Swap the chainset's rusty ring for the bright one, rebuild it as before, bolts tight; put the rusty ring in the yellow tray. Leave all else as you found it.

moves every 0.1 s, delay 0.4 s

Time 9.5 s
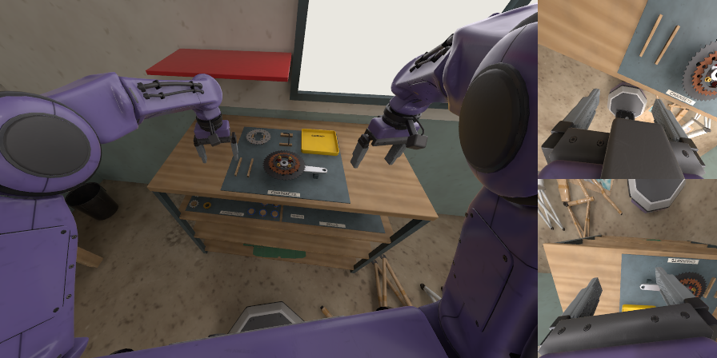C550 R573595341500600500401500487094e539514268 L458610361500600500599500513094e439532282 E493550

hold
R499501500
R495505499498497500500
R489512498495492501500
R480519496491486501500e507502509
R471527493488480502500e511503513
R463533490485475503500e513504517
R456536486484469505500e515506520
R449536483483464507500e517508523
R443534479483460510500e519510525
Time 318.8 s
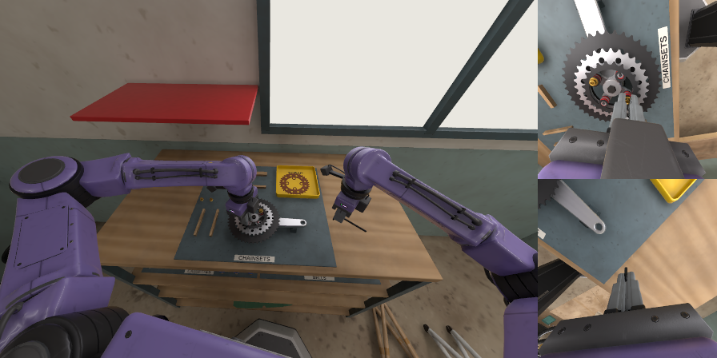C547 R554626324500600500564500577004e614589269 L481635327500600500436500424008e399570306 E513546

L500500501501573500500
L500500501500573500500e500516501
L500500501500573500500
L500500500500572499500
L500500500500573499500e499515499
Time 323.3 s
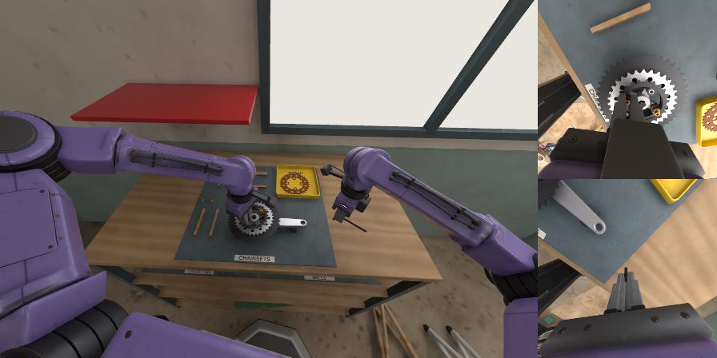C547 R554626324500600500564500577004e614589269 L481635327500600500553500585009e409545302 E513546

L500500500500572500500
L500500500500573500500e490522504
L500500500500573500500
L499500500500573500500e492521503
L499500500500572500500
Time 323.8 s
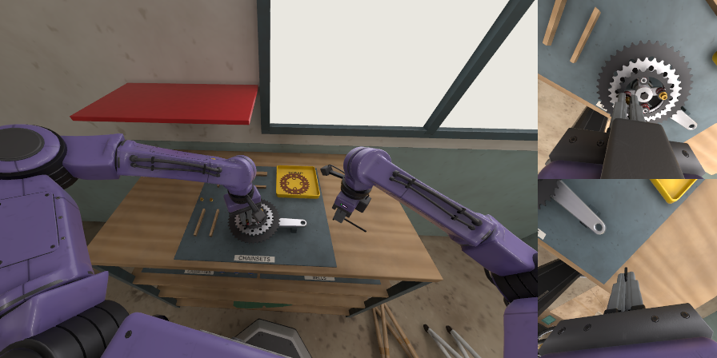C547 R554626324500600500564500577004e614589268 L481635327500600500598500520009e404553304 E513546

L499500500500572500500e494517502
L499500500500572500500
L499500500500573500500e496517502
L499500500500573500500
L499500501500573500500e497518502
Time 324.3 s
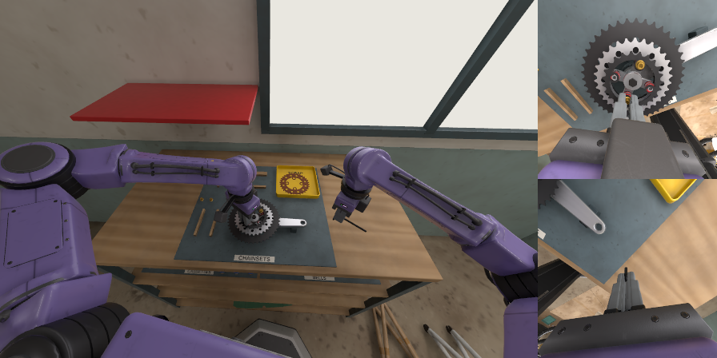C547 R554626324500600500564500577004e614589269 L481635327500600500560500420009e401562306 E513546

L499500501500573500500
L499500501501572500500
L499500501501572500500e496515500
L499500501501573500500
L499500501500573500500
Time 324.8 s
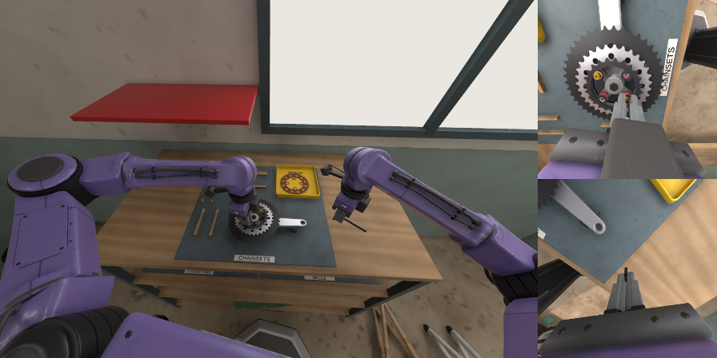C547 R554626324500600500564500577004e614589269 L481635327500600499454500411009e400569307 E513546

L499500501500573500500e500515501
L499500501500573500500
L500500501500573499500
Re500499500 L500500501500572499500e499515500
L500500501501572499500
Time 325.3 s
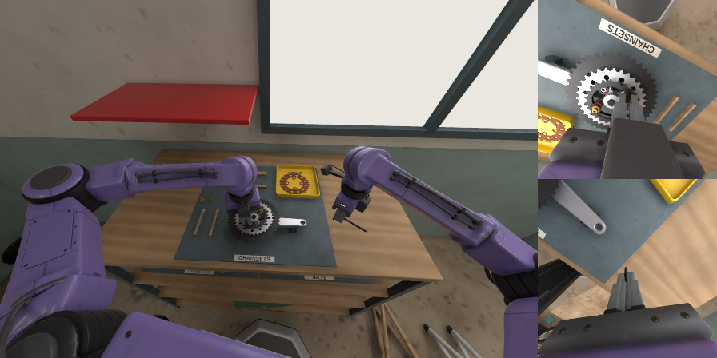C547 R554626324500600500564500577004e614589269 L481635327500600499400500503009e399575307 E513546

L500500501501572500500
L500500501500569500500e501515500
L500500501500548500500
L500500501500524500500
hold
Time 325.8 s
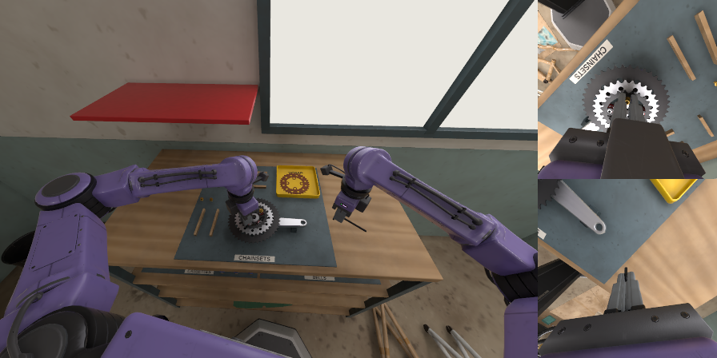C547 R554626324500600500564500577004e614589269 L481635327500600500459500591009e399581307 E513546

hold
hold
L500500501500475500510
L500500501500450500507
L500500500500432500500e499487500
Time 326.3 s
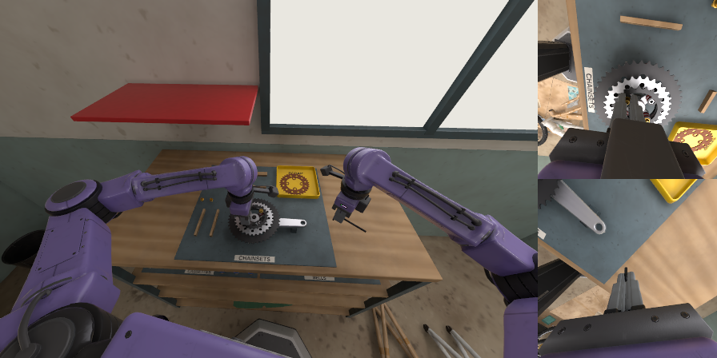C547 R554626324500600500564500577004e614589269 L481635327500600500512500599009e399585307 E513546

L500500499500428500500
L500500499500427500500
L500500500500427500500e501486500
L500500500500427500500
L500500500500427500500e502488500
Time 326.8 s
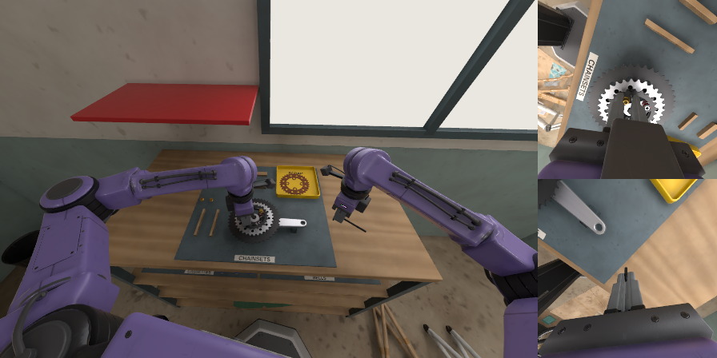C547 R554626324500600500564500577004e614589268 L480635327500600499455501589016e399581307 E513546

L500499500500427500500
L501499499500428500500e502487500
L500499499500428500500
L500500500500428500500e504487500
L500500500500427500500
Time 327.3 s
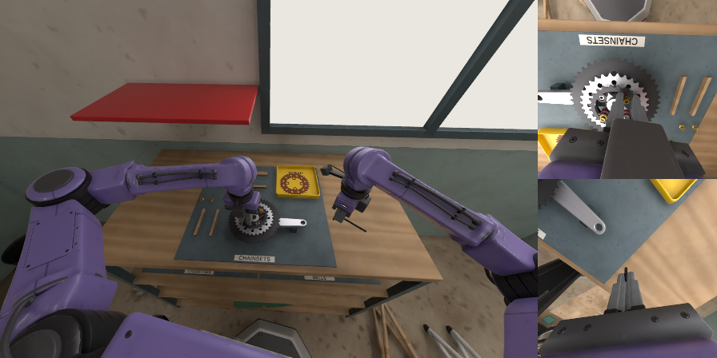C547 R554626324500600500564500577004e614589268 L480635327500600500400500498016e399574306 E513546

L500500500499427500500e502487499
L500500500499427500500
L500500500499427500500e504486499
L500499500500427500500
L500499500500427500500e504484498
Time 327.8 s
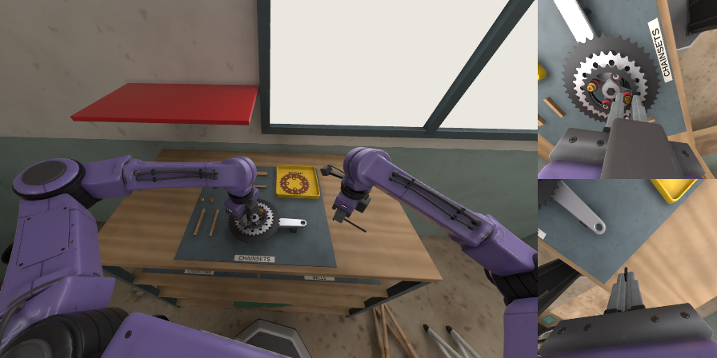C547 R554626324500600500564500577004e614589268 L481635327500600500459500409016e400567306 E513546

L500499500500428500500
L500500500500428500500e505484498
L500500500500428500500
L500500500500427500500e507483497
L500500500500427500500
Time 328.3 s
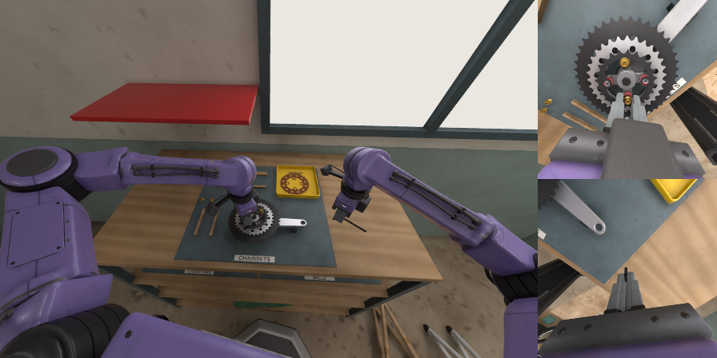C547 R554626324500600500564500577004e614589269 L481635327500600500565500424016e402560305 E513546

L500500499500427500500e508481496
L500499500500427500500
L500499500500432500500e509481495
L500499500500452500500
L500500500500476500484
